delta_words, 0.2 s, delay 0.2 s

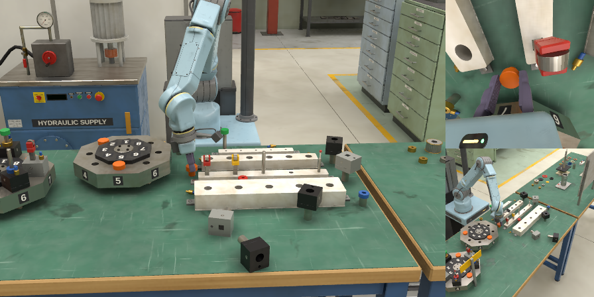R -90 619 1284, 18 98 0, 5 -1 -100, 32. Base. Camera 655, 0 40 92, 100 0 0

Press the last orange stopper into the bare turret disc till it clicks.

R left 8 up 32 away 6 ccw 2 close 11 B500500500
